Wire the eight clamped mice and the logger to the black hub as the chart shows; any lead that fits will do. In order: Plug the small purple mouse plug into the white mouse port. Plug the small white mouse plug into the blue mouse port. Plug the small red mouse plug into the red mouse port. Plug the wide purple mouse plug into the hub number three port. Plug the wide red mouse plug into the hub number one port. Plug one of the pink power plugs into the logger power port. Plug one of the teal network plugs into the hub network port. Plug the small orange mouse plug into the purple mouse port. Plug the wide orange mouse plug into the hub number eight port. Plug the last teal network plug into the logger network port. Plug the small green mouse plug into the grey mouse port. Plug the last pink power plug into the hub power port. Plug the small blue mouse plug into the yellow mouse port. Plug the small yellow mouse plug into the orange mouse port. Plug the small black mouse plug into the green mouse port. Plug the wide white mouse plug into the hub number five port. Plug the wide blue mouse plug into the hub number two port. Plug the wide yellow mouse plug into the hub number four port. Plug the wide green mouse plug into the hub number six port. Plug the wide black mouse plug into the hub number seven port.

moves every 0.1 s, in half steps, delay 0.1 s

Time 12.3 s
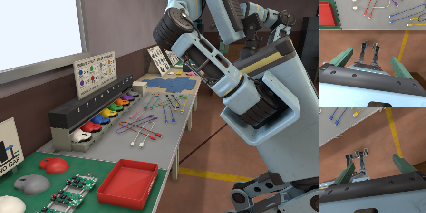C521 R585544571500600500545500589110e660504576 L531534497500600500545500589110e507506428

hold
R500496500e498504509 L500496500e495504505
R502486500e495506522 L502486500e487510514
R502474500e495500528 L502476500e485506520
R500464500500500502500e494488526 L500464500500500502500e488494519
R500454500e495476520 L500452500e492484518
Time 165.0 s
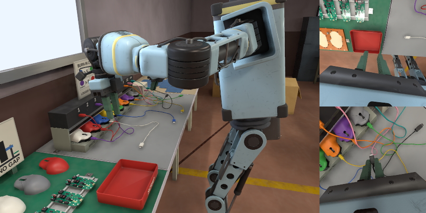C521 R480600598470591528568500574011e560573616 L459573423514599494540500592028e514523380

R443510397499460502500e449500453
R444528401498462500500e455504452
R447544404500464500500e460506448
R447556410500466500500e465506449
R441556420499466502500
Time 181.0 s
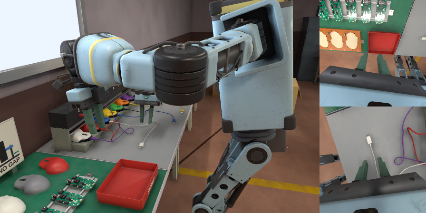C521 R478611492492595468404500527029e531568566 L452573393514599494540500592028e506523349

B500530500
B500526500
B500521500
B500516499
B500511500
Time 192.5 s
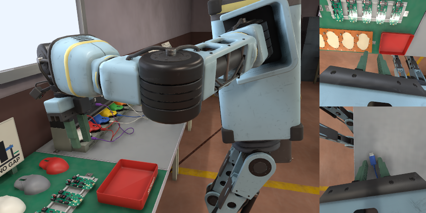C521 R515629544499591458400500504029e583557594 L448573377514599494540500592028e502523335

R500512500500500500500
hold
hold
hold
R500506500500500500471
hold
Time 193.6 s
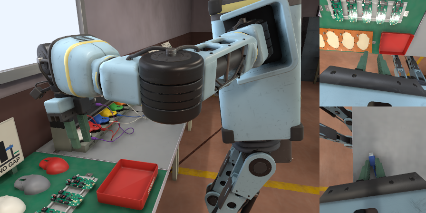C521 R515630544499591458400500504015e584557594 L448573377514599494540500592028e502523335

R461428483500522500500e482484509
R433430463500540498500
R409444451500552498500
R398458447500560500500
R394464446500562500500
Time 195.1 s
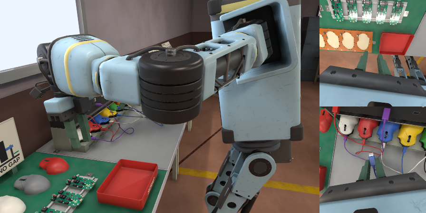C521 R443595507459591496493501600015e524567547 L448573377514599494540500592028e502523335

R408482461502548501500
R418496477500534502500
R435512496500518500500
R458518506
R481510507
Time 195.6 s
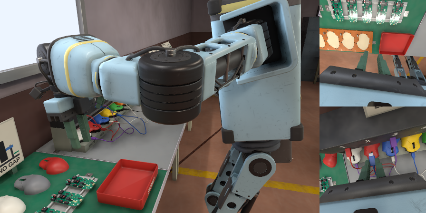C521 R421593501460591511525500597015e512555528 L448573377514599494540500592028e502523335

hold
hold
hold
hold
hold
R500504500
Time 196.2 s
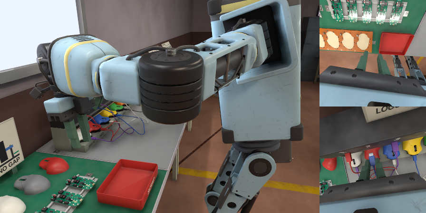C521 R420593501459591510525500597015e512555528 L448573377514599494540500592028e502523335

hold
R500502500
hold
hold
R492506502
R484512502500502502500
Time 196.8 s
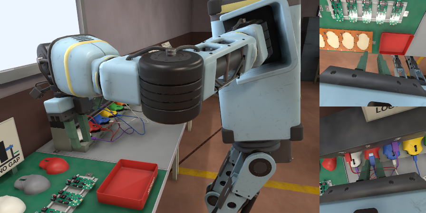C521 R420594501460591510525500597015e511555527 L448573377514599494540500592028e502523335

R482508502
R482502502
R484502504
R486506503
R479504505
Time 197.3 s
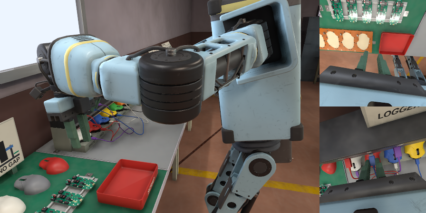C521 R415596502459591511526500597015e509551524 L448573377514599494540500592028e502523335

R471502507
R479502505
R492502502
R494502501
hold
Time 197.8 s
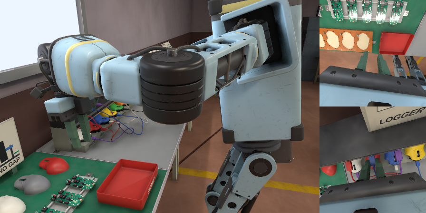C521 R414596502460591511526500597015e508549522 L448573377514599494540500591028e502523335

hold
hold
R498502500500500500500
hold
hold
hold
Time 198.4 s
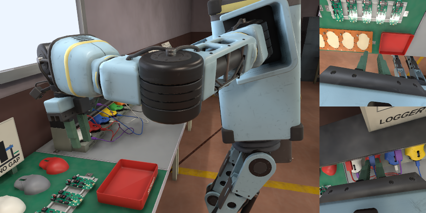C521 R414596502460591511525500597015e508549523 L448573377514599494540500592028e502523335

R500500500
hold
hold
hold
R500500500500500500514
hold
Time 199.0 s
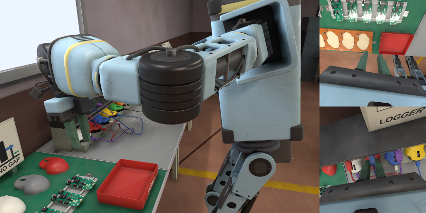C521 R414596502459591511525500597015e508549523 L448573377514599494540500592028e502523335

hold
hold
hold
R508484500
R521462503500498502500
R539460517500490502500
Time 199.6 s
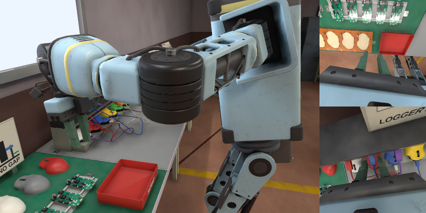C521 R415593502459591511525500597029e509551526 L448573377514599494540500592028e502523335

R560478534500478500500
R572494548500472498500
R583506560500466498500
R596514569500460500500
R603520575500458500500
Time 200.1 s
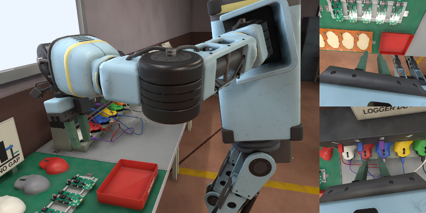C521 R433589513457590501502500600029e524565549 L448573377514599494540500592028e502523335

R603522575500456498500e596526612
R601526576500456498500
R601528574500456498500
R603528573498456499500
R603528573498456500500
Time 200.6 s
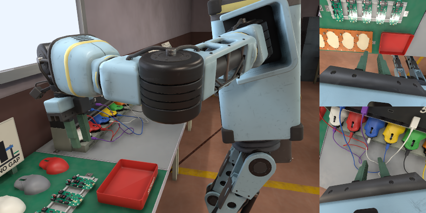C521 R461596532461591485463499593029e551569576 L448573377514599494540500592028e502523335

R603528573500456500500
R603528573500456500500
R601526574500458500500
R601528576500458498500
R601528574500458498500
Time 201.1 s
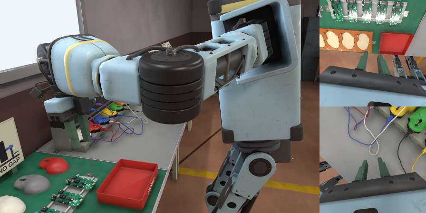C521 R488603552469591470429499571029e580556594 L448573377514599494540500592028e502523335

R603528573500458500500
R602526571500456500500
R602526571500456500500
R601528572500458500500
R598532570502458500500
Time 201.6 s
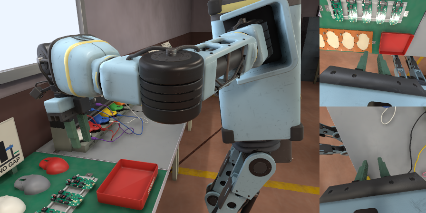C521 R516610571483591461408500538029e598533603 L448573377514599494540500592028e502523335

R573538552502468500500
R545546530500480500500
R519534512
R505514505
hold
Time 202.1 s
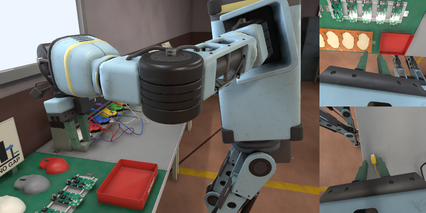C521 R529619580491591458402499519029e600529603 L448573377514599494540500592028e502523335

hold
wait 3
R500498498
hold
hold
hold
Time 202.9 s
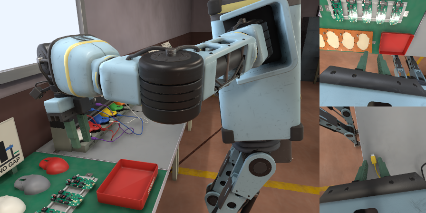C521 R529619580491591459402499519029e600529603 L448573377514599494540500592028e502523335

R500520500500498498500
R500538500500496498500
R500544498
R500542500500498500500
R500534500
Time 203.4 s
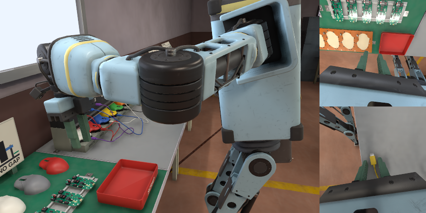C521 R529627580493591458401500517029e599539601 L448573377514599494540500592028e502523335

R500522500
R500510500
R502506500
hold
hold
R502506500500500498470
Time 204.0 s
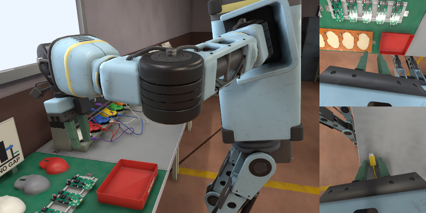C521 R529630580493591458401500517029e599541600 L448573377514599494540500592028e502523335

hold
hold
hold
R506502499
R506480499
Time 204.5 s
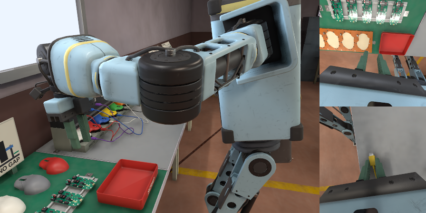C521 R528630580493591458401500517016e599541600 L448573377514599494540500592028e502523335

R497452497500502500500
R466432486500516500500
R436432469500532500500
R415446457500542500500
R403460452500548500500
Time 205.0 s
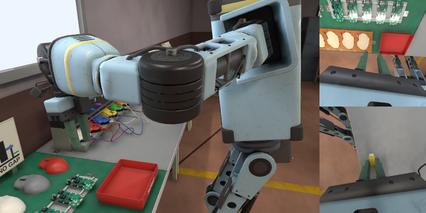C521 R520616576487591460405500532015e597537602 L448573377514599494540500592028e502523335

R400468447500552500500
R398468447500552500500
R398468447500552500500
R399468449500552502500
R400468449500552502500
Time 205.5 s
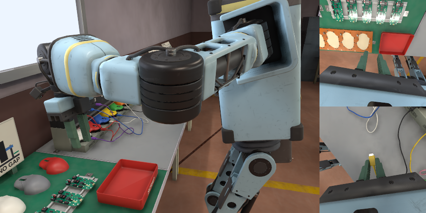C521 R493607562471591470430501571015e583555595 L448573377514599494540500592028e502523335

R400468449500552500500
R400470449500552500500
R400470447500552500500
R402468446500552500500
R402468446500552500500
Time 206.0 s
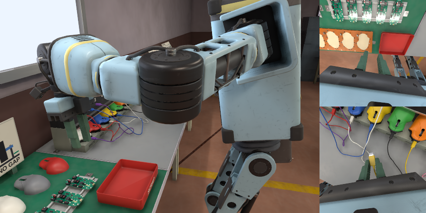C521 R469600550461591486466500594015e562566584 L448573377514599494540500592028e502523335

R402470448500552500500
R400470449500550500500
R400476455500546500500
R402486463502540500500
R421504483502526500500
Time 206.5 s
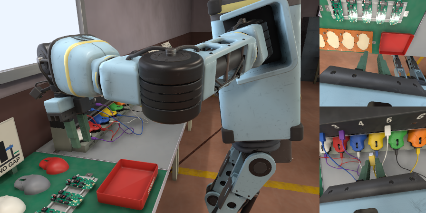C521 R440591536459591506516500599015e528564558 L448573377514599494540500592028e502523335

R445518502
R471518509
hold
hold
R500502502
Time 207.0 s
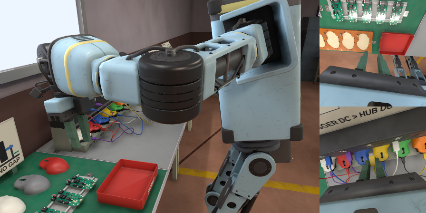C521 R429593535459591510524500597015e523562553 L448573377514599494540500591028e502523335

R498502500
R490508502500502502500
R485514506
R483512506
R483504504
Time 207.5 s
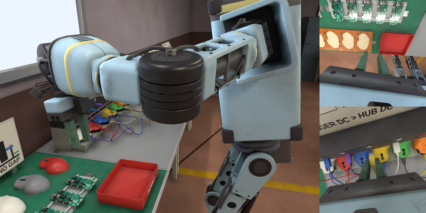C521 R428595536459591511525500597015e522562552 L448573377514599494540500592028e502523335

R484504502
R486506503
R481504505
R473504507
R481504505
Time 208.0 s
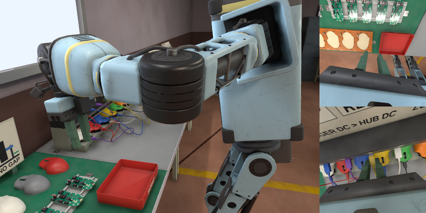C521 R424596537459591510525500597015e519558549 L448573377514599494540500591028e502523335

R494504501
hold
hold
hold
hold
R498502500500500500500
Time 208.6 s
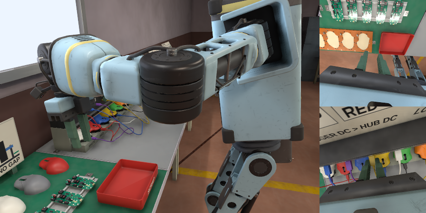C521 R423596537459591511524500597015e519559549 L448573377514599494540500592028e502523335

hold
hold
hold
R500500500
hold
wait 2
